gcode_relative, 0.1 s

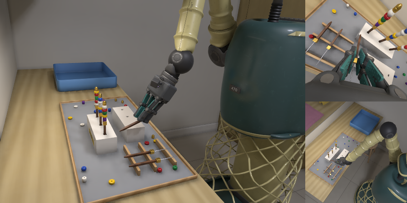R 645 -1 124, 54 -9 -84, 13 -97 19, 11. Camera 1023 678 499, -48 -79 -38, -87 50 6

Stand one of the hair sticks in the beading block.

G91 G1 X-0.4 Y-7.1 Z3.8 A-2.3 B3.0 C2.4 S0.4
